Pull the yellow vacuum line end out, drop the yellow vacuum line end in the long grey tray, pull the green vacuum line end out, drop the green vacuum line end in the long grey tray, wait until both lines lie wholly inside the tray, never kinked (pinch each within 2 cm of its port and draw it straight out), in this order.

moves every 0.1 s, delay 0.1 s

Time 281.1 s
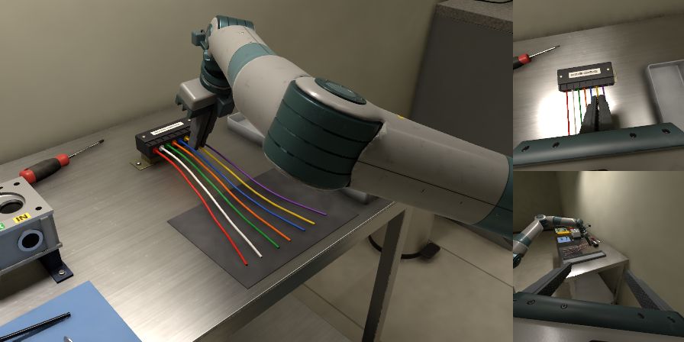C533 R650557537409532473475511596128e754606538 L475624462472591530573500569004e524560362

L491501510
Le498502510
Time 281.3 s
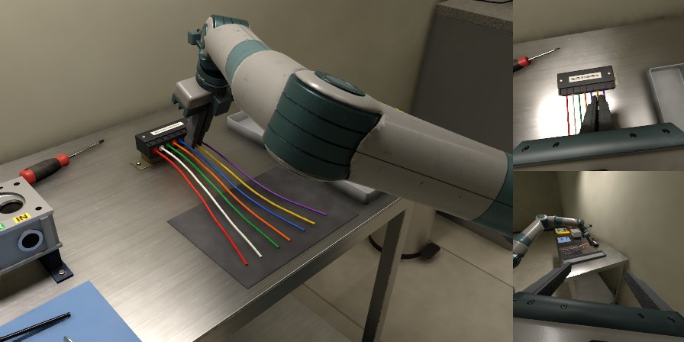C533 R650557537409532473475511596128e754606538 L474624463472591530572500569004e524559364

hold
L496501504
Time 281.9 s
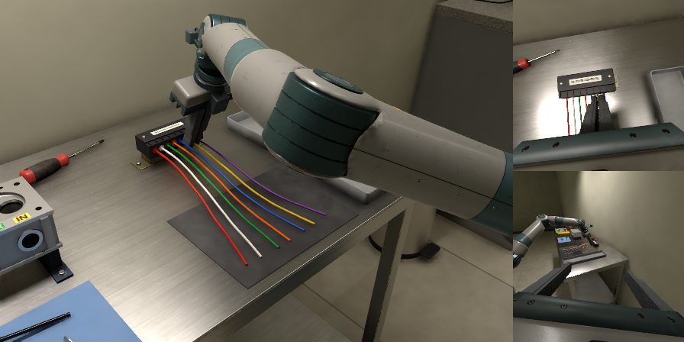C533 R650557537409532473475511596128e754606538 L473624464472591530572500569003e524559365

hold
hold
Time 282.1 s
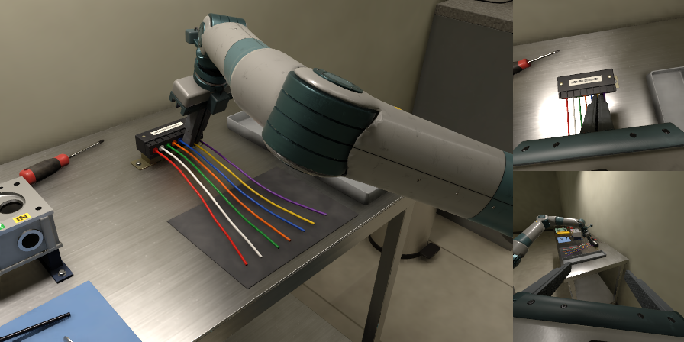C533 R650557537409532473475511596128e754606538 L473624464471591530572500569003e524559366

L499500502
L502499499
L505498496
L508498492
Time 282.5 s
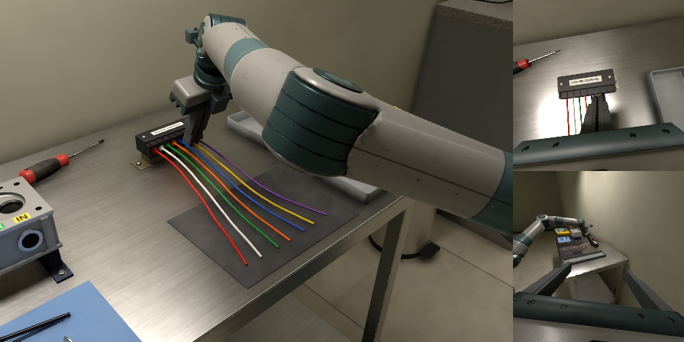C533 R650558537409532473475511596128e754606538 L473624464471591530572500569002e524559365

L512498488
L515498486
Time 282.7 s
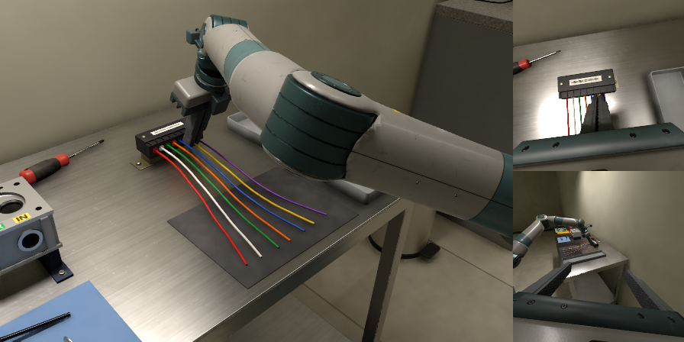C533 R650558537409532473475512596128e754606538 L473624464470590531572500569003e524560362

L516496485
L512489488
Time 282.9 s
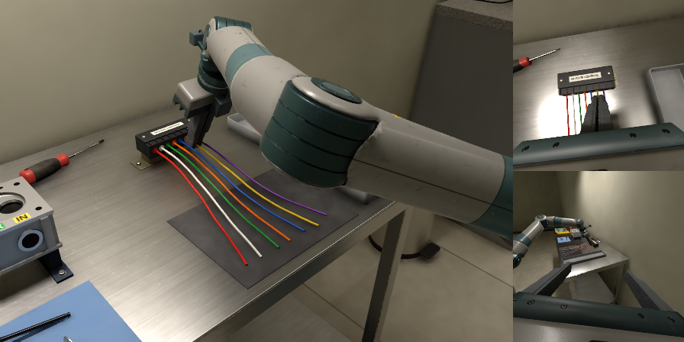C533 R650557537409532473475511596128e754606538 L476624461471590531572500569003e524561359

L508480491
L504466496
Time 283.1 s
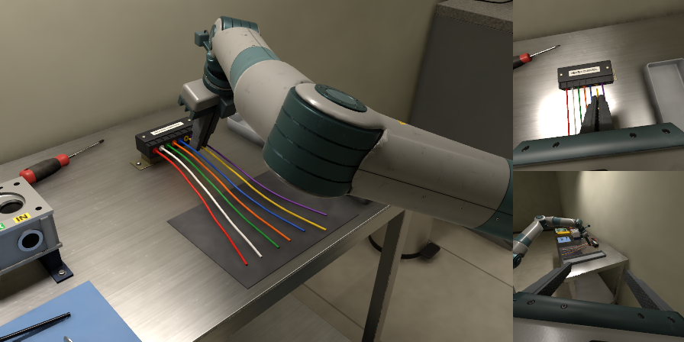C533 R650557537409532473475511596128e754606538 L478622459471591531572500569004e525561357

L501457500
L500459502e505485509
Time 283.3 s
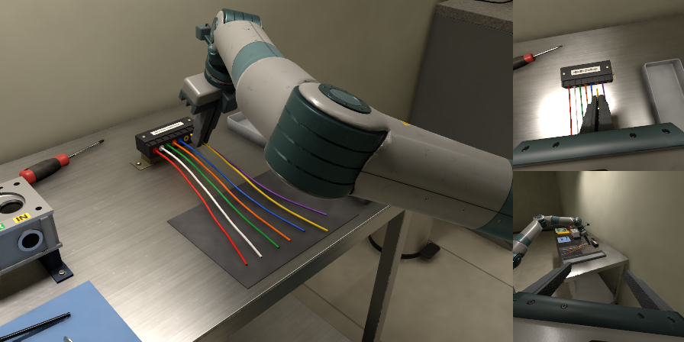C533 R650558537409532473475511596128e754606538 L478617459471591531572500569003e526558357

L500468502e504488509
L500482500
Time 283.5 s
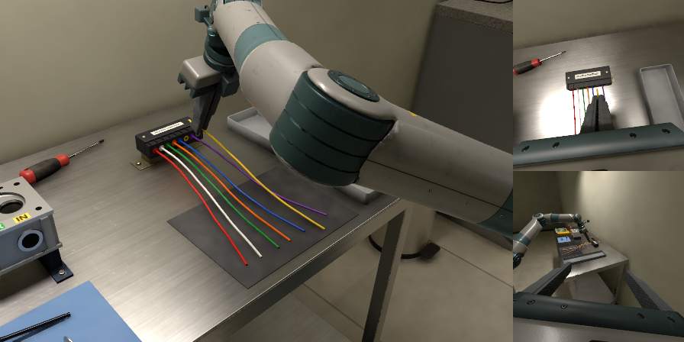C533 R650558537409532473475511596128e754606538 L478609459471591531572500569003e527556359

hold
hold
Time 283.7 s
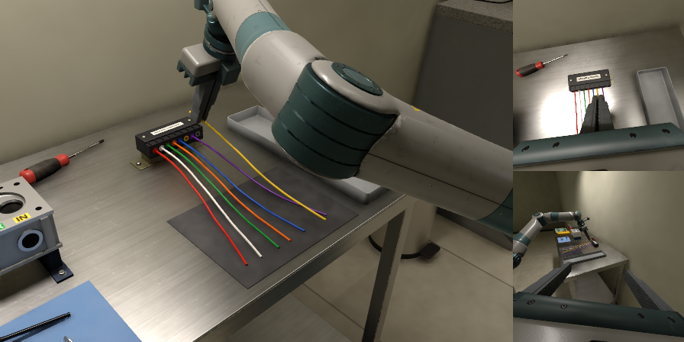C533 R650558537409532473475511596128e754606538 L478607459471591530572500569003e527555359

L501498500
hold
L502497501
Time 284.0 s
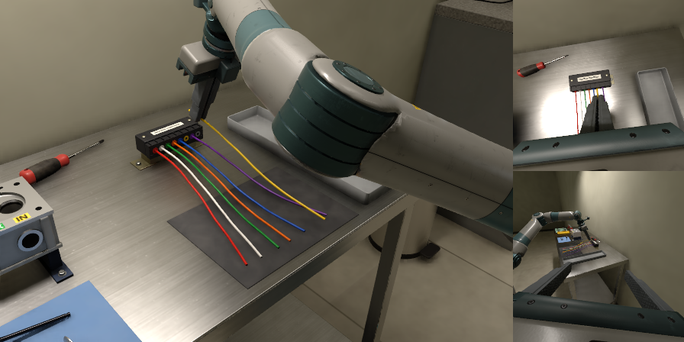C533 R650558537409532473475511596128e754606538 L478607459471591530572500569003e527555359

L505490504
L511482511
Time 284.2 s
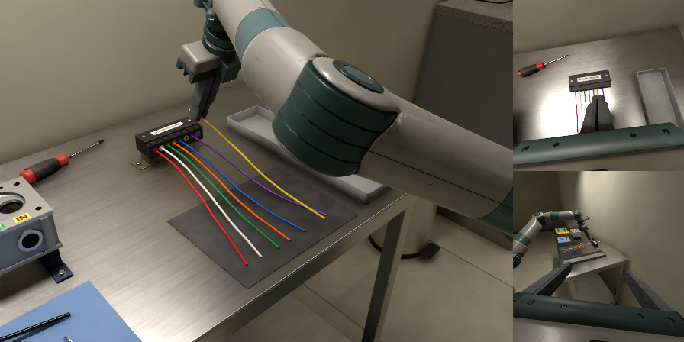C533 R650558537409532473475511596128e754606538 L478606460471591530572500569003e527554360

L520472522
L528469532500501500500
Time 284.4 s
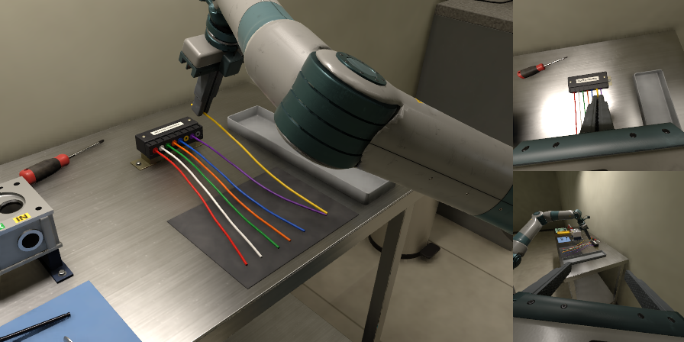C533 R650557537409532473475511596128e754606538 L481602463471591530572500569003e528551362

L536474542500502500500
L541482547500503500500
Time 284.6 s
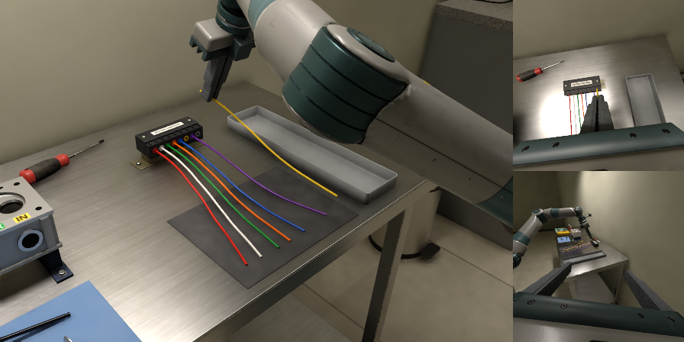C533 R650558537409532473475511596128e754606538 L486597470471591530573500568003e531545368

L543491551501503500500e511480542
L544497551501504500500e511484544
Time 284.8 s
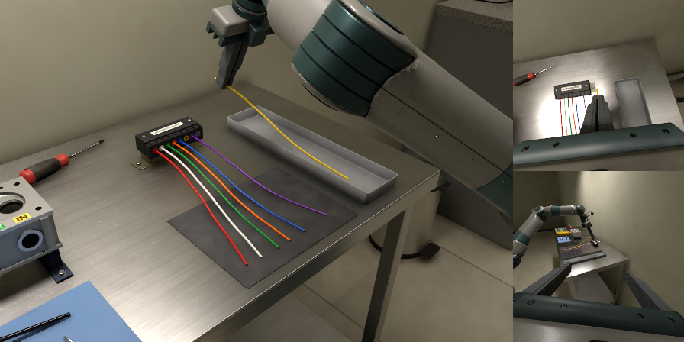C533 R650558537409532473475511596128e754606538 L493595479472591531574500567003e533541375

L543504551501504500500e510488544
L542512548501504500500e510491544
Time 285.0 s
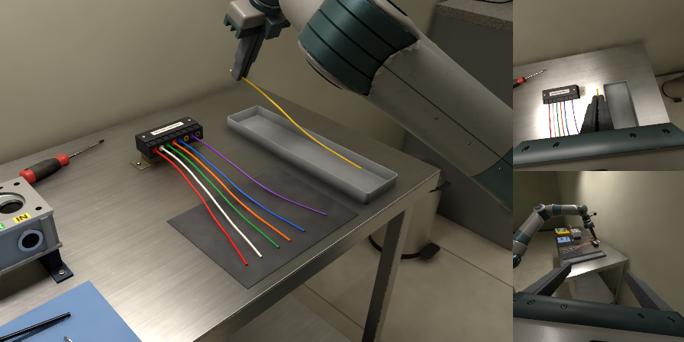C533 R650558537409532473475511596128e754606538 L500595488472591532576500565003e535538382

L534528540500503500500e505499537
L525544529e499508529
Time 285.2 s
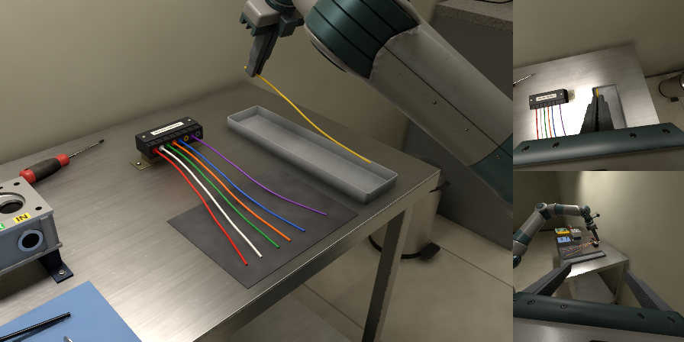C533 R650558537409532473475511596128e754606538 L507599496473591532577501564003e536537389

L514557516501502500500
L506561506
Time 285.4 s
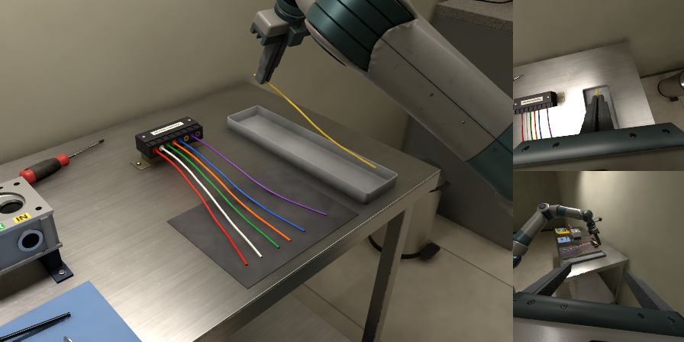C533 R650558537409532473475511596128e754606538 L510608500473591532577501563003e535539393

L502555500
L501545498
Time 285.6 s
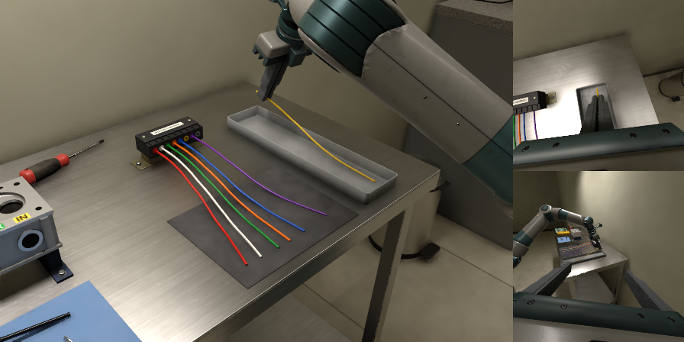C533 R650558537409532473475511596128e754606538 L510619500473591533578500563003e534542394

L501533498
L501524499
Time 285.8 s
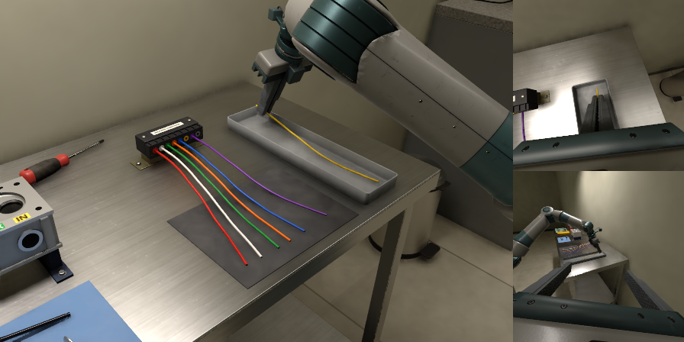C533 R650558537409532473475511596128e754606538 L510626500473591533578500563003e533544395

L501514499
hold
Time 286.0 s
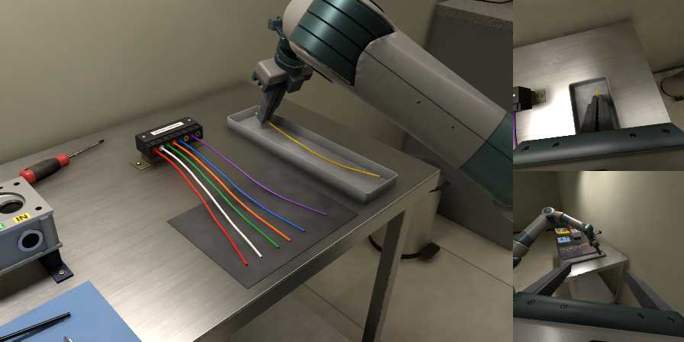C533 R650558537409532473475511596128e754606538 L511629500473591533578500563003e532545395

L500501499
hold
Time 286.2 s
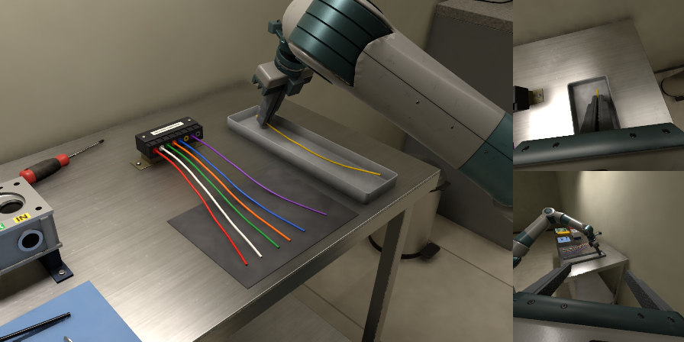C533 R650558537409532473475511596128e754606538 L510629500473591533578500563003e532545395

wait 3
L500499499
hold
hold
L500499499500500500514
L500499499500500500513
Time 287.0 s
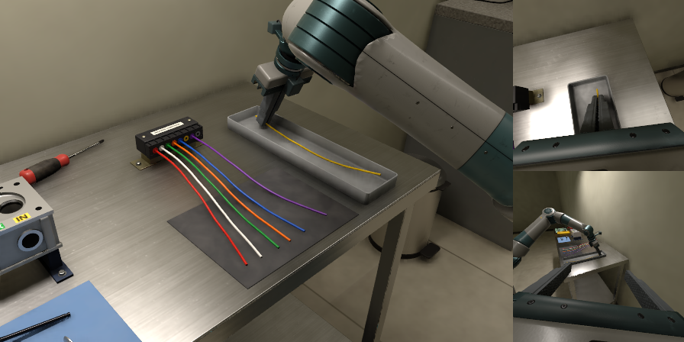C533 R650558537409532473475511596128e754606538 L510629500473591533578500563004e532545395

hold
hold
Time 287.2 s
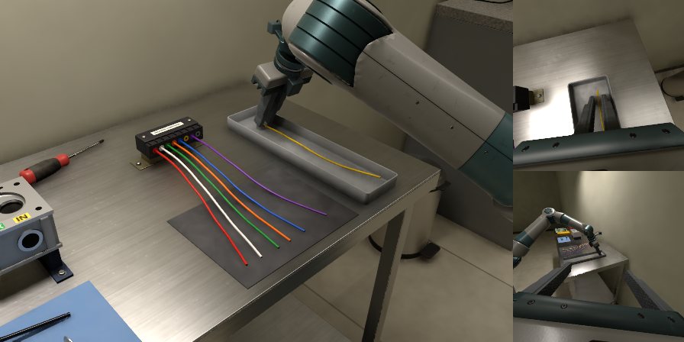C533 R650558537409532473475511596128e754606538 L510629500473591533578500563016e532545395

L500494499
L500485499
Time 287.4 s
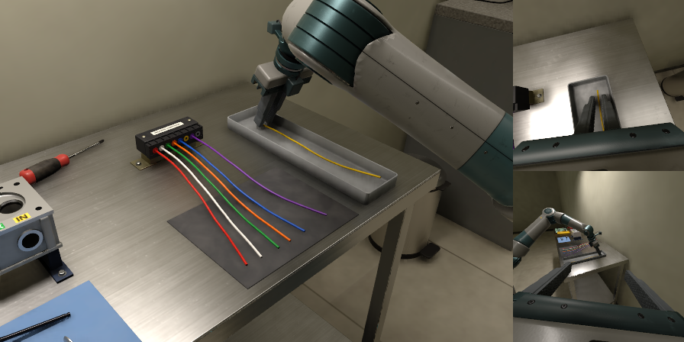C533 R650558537409532473475511596128e754606538 L510629500473591533578500563016e532545395

L501473499e503495499
L501463499e505492498
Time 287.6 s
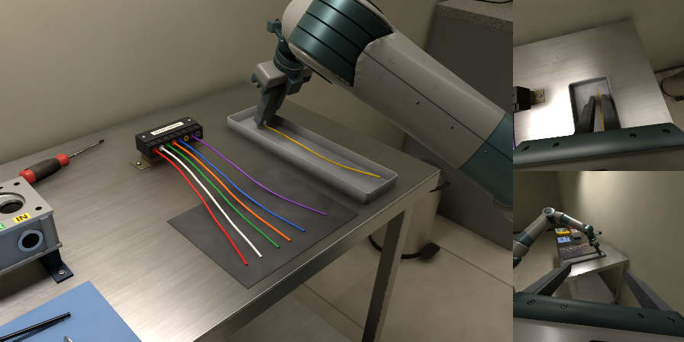C533 R650558537409532473475511596128e754606538 L510627500473591533578500563016e532544395

L501461499500500500491e505491499
L501466499e506491500
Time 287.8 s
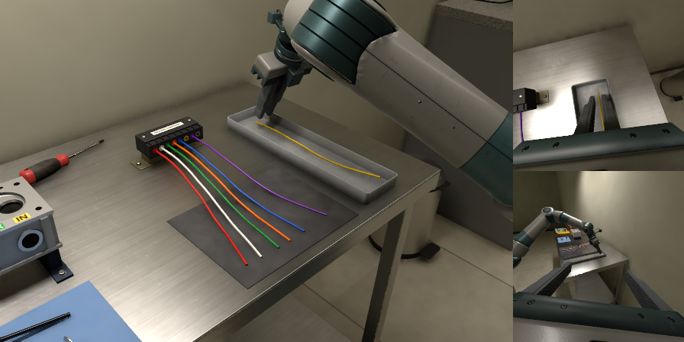C533 R650558537409532473475511596128e754606538 L510621500473591533578500563015e533542393

L501477500e504495502
hold
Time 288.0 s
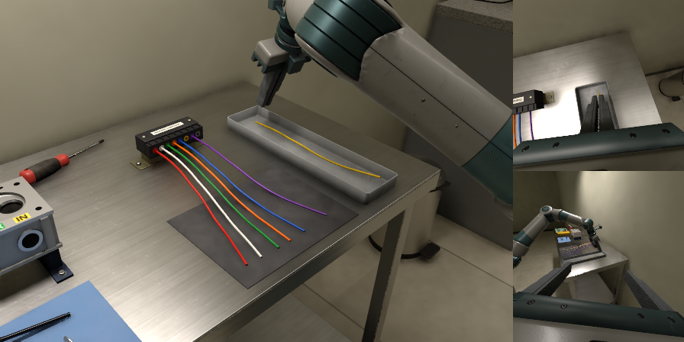C533 R650558537409532473475511596128e754606538 L510615500473591533578500563004e534541393

hold
hold
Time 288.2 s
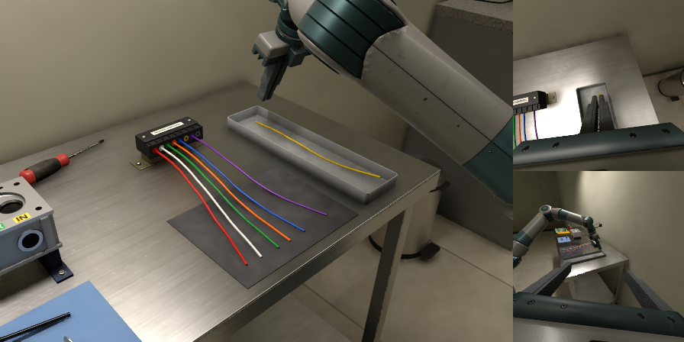C533 R650558537409532473475511596128e754606538 L510613500473591533578500563004e534541393

hold
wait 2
L495499488500499500500
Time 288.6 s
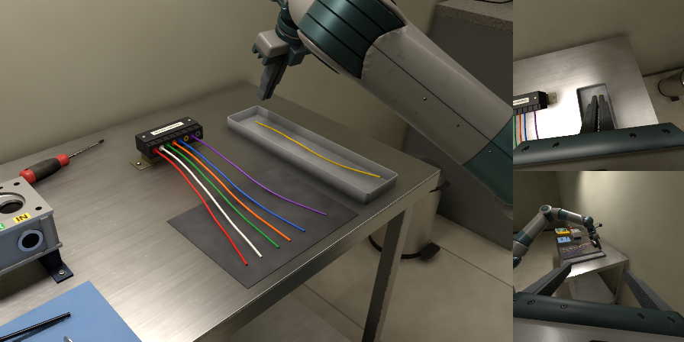C533 R650558537409532473475511596128e754606538 L510613500473591533578500563004e534541393

L489500477
L480500460500498500500
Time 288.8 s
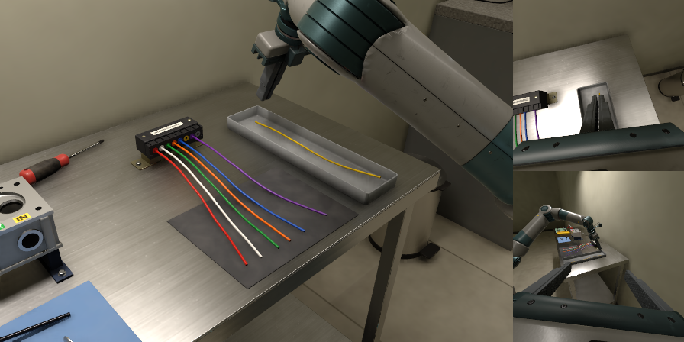C533 R650558537409532473475512596128e754606538 L509613497473591532577500563004e534541390

L474500449500498500500
L470500441500498500500
